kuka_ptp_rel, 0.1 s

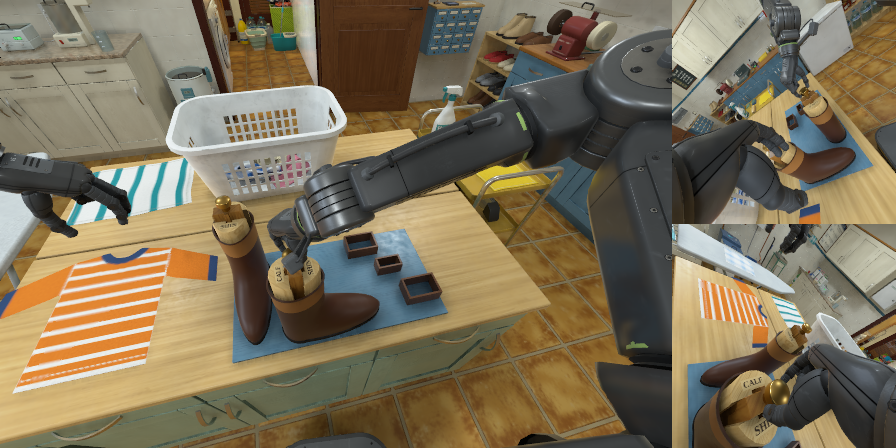R joints 111 23 -113 123 62 -48 69, 420 45 323, 0 0 -100, 71 71 0, 20, tips 15 17 104, 12 62 105, 5 37 59, -8 35 53, -18 34 47. L joints 118 82 -104 107 123 -74 -43, 434 319 420, -1 0 -100, -38 93 0, 52, tips 13 -7 105, 20 -72 105, 6 -72 105, -8 -34 55, -18 -33 50. Torso joints 898. Base. Head -6 48. Camera 132 -6 716, 66 -7 -74, -10 -100 0

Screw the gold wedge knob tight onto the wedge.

R: GRIP(18.7)
R: SET_thumb({thumb_x -6.8, thumb_y 3.0, thumb_z 0.0})
R: SET_index({index_x 6.6, index_y -2.2, index_z 0.0})
L: GRIP(52.4)
